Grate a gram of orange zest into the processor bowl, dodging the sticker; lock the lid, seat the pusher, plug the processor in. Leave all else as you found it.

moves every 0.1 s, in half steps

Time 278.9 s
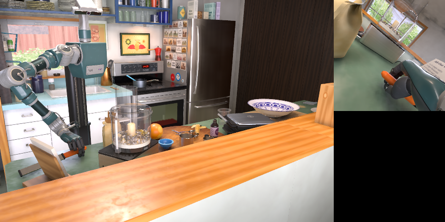C516 R388644557536588470569453445000t516539623i522553625m505548623r490544555l478542551e314545563

R507488500t499499499i500504500m500504500
Rt499490500i500512501m500514502r500500503l500499503
R501494503t499480500i500517500m500516501r500498505
R494484506504500505500t500473501i501518500m501519502r500498507l501497504
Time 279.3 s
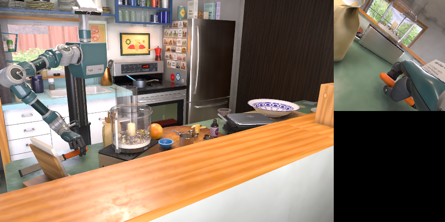C516 R389642557536588471569453444010t515534623i522561626m505557624r490543557l478541553e313544563

R489470509508500510500t500476500i501514500m501517501r500499504l501499504
R487460513509500511500t500489500m501512501r500500502l501499504
R486458510511498512500t500502500r500500502l500501503
R484454502510498514500t500507501l500500502
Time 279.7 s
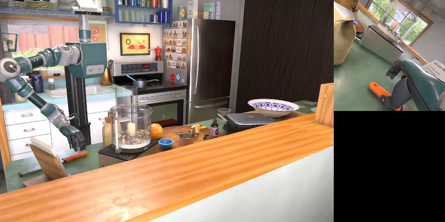C516 R386635559529593477572463442052t515510624i523577626m506577625r490541563l478539558e305536565

R483448496512500515500m500501500r500500502
R483444493512500515500l501500501
R482442488512500515500r500499501
R482444483513500513500r500499501
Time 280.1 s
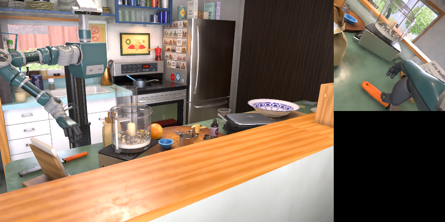C516 R381624557517597485576478439047t515516624i523578626m506578625r490541565l479539559e294526572

R484446484513498513500
R491466492
R497488501r500500501
hold
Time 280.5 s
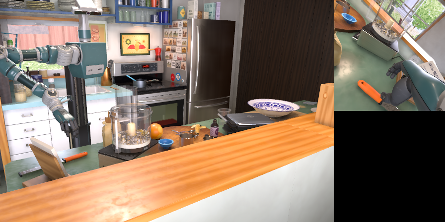C516 R379617555511599491577486438047t515516625i523578626m506578625r490540566l479539560e289522577

hold
hold
hold
R502500501
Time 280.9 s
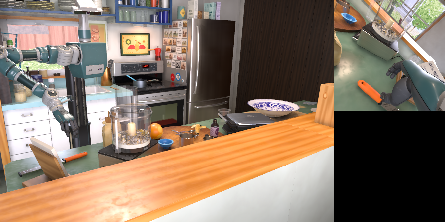C516 R379617555511599491577486438047t515516625i523578626m506578625r490540566l479539560e289522577

R503500499
hold
hold
hold
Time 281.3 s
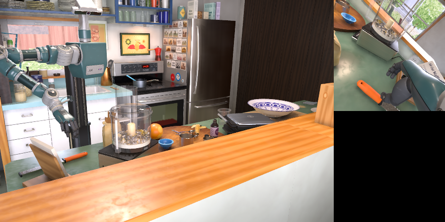C516 R379617554511599491577486438047t515516625i523578626m506578625r490540566l479539560e289522577

hold
hold
hold
R499500502
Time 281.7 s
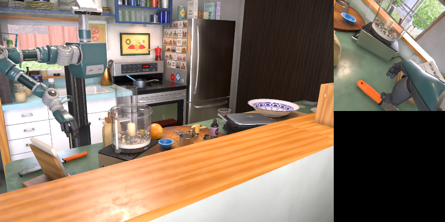C516 R379617554511599491577486438047t515516625i523578626m506578625r490540566l479539560e289522577

hold
hold
hold
hold
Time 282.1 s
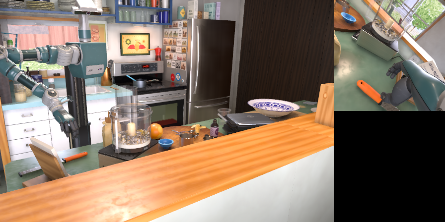C516 R379617554511599491577486438047t515516625i523578626m506578625r490540566l479539560e289522577

hold
hold
hold
hold
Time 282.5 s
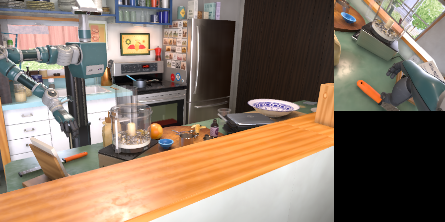C516 R379617554511599491577486438047t515516625i523578626m506578625r490540566l479539560e289522577

hold
hold
hold
hold
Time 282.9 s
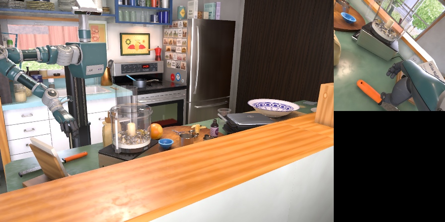C516 R379617554511599491577486438047t515516625i523578626m506578625r490540566l479539560e289522577

hold
hold
hold
hold
